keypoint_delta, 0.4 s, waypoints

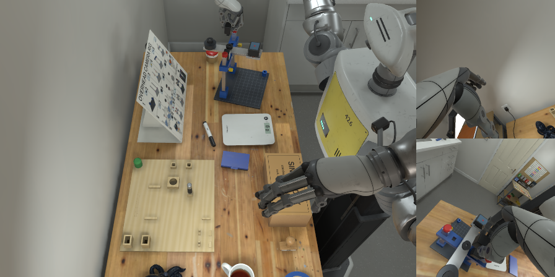R 84 886 1218, -9 100 2, 97 10 -23, 20, tips 15 29 134, 26 66 135, 6 66 135, -11 46 60. L 145 569 280, -48 87 -11, 86 49 15, 104, tips 9 10 133, 25 -112 135, 6 -113 135, -11 -113 131. Base. Camera 1229, 0 81 59, 100 0 0

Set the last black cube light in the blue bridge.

R519564555516501499487498504t500529490i498486495m499484492r500500500 L500500500 B500500500
